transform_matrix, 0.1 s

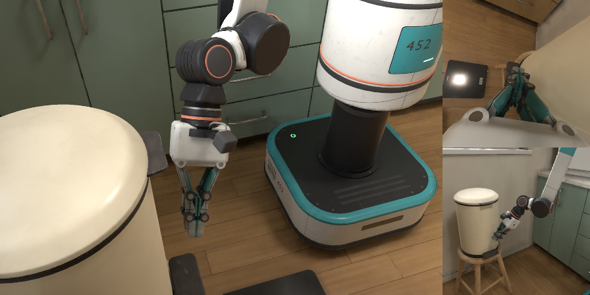R 402 -593 607, 53 -25 -81, -11 -97 23, 0. Camera 789 -654 1138, -70 20 -69, 29 96 -1
matrix: 0.838 -0.114 0.533 0.402 0.030 -0.967 -0.254 -0.593 0.545 0.229 -0.807 0.607; gripper: 0.000

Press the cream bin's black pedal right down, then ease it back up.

matrix: 0.847 -0.075 0.526 0.406 0.069 -0.966 -0.249 -0.599 0.527 0.247 -0.813 0.587
